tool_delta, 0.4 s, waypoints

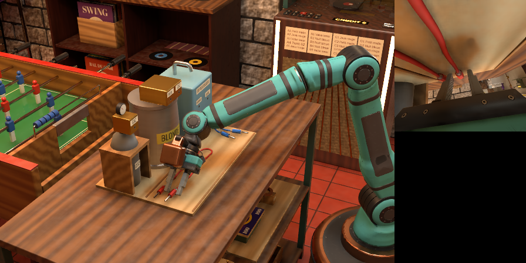R -95 1000 1360, -34 67 -66, 89 0 -47, 33. Camera 1029, -1 50 87, 100 2 0

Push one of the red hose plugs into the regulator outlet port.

R500500500500500500467
